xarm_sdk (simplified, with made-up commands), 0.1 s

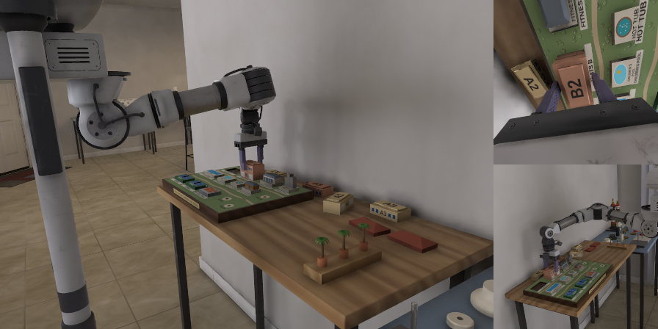R 761 244 892, 0 0 -100, -100 0 0, 59. Base. Camera 96 -851 1178, 49 84 -21, 86 -51 -5
arm.set_servo_cartesian([761.1, 244.5, 891.8, -179.9, 0.0, -90.1])
arm.set_gripper_position(456)
base.move(0.0, 0.0, 0.0)

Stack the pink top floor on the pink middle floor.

arm.set_servo_cartesian([761.1, 244.5, 897.7, -179.9, 0.0, -90.1])
base.move(-0.1, -0.1, 0.0)
